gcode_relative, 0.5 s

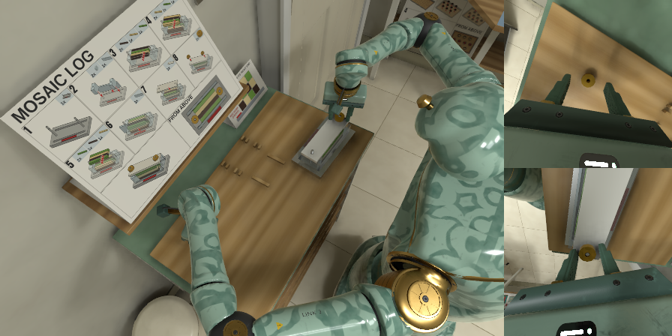R 430 -203 108, 0 -1 -100, 93 36 0, 39. L 595 298 71, 21 7 -98, 25 -97 -2, 62. Base. Camera 248 451 972, 32 -38 -87, -84 -54 -7

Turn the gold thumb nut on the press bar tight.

T1 G91 G1 X0.1 Y-0.5 Z0.9 A0.0 B0.2 C60.6 S39.1
